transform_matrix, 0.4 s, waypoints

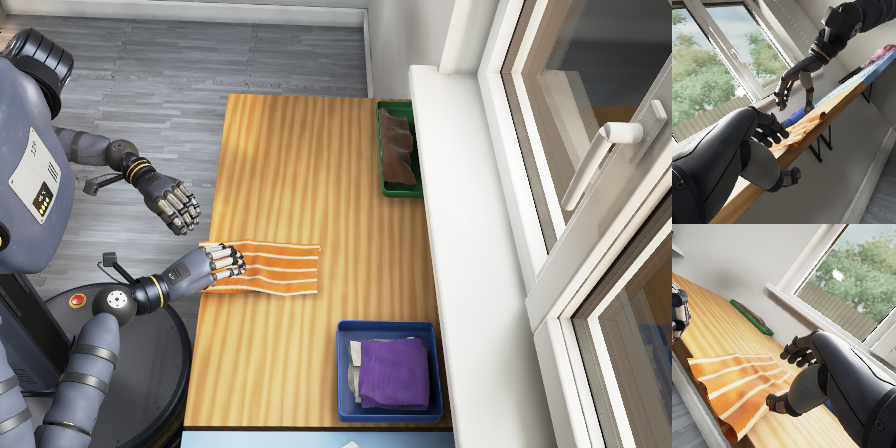R 409 -36 823, 52 37 -77, 63 45 63, 56, tips 15 13 125, 21 84 126, 4 85 125, -12 86 122, -28 87 109. L 302 97 772, 55 -53 -64, -46 45 -76, 45, tips 15 -17 124, 21 -77 125, 4 -77 125, -13 -77 122, -27 -79 109. Base. Camera 577 -668 1846, 4 59 -80, 100 0 5
right matrix: -0.579 0.631 0.517 0.409 0.816 0.448 0.366 -0.036 -0.001 0.634 -0.774 0.823; gripper: 0.056; thumb: 0.015 0.013 0.125; index: 0.021 0.084 0.126; middle: 0.004 0.085 0.125; ring: -0.012 0.086 0.122; little: -0.028 0.087 0.109
left matrix: -0.696 -0.464 0.548 0.302 -0.718 0.448 -0.533 0.097 0.002 -0.764 -0.645 0.772; gripper: 0.045; thumb: 0.015 -0.017 0.124; index: 0.021 -0.077 0.125; middle: 0.004 -0.077 0.125; ring: -0.013 -0.077 0.122; little: -0.027 -0.079 0.109
base: 0.000 0.000 0.000

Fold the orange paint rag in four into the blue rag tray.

right matrix: -0.695 0.500 0.517 0.381 0.719 0.476 0.506 -0.054 0.007 0.723 -0.690 0.817; gripper: 0.051; thumb: 0.015 0.017 0.124; index: 0.021 0.078 0.125; middle: 0.004 0.081 0.124; ring: -0.012 0.080 0.122; little: -0.028 0.083 0.109
left matrix: -0.696 -0.464 0.548 0.301 -0.718 0.448 -0.533 0.097 0.002 -0.764 -0.645 0.772; gripper: 0.046; thumb: 0.015 -0.016 0.124; index: 0.021 -0.076 0.125; middle: 0.004 -0.076 0.125; little: -0.028 -0.079 0.109
base: 0.000 0.000 0.001
